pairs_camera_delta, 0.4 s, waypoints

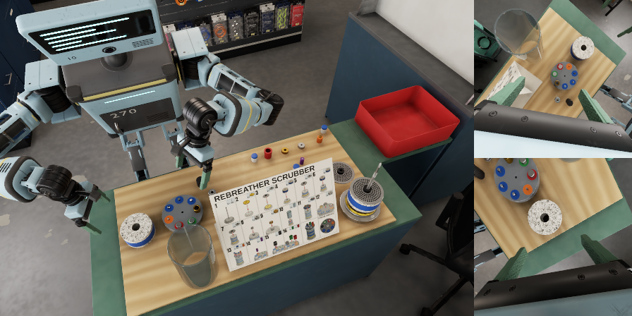R -444 187 1013, 29 59 75, 1 78 -62, 106. L -138 49 935, -20 78 59, -69 -54 47, 106. Base. Camera 1084, -5 -62 -78

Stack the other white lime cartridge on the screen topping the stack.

R: position x=+17 y=+22 z=+37 rotation rx=-0.4 ry=-6.6 rz=-8.2 | L: position x=-121 y=+62 z=+55 rotation rx=+2.5 ry=+10.6 rz=+9.3 | base forward=+0 left=+0 turn_left=+0.0
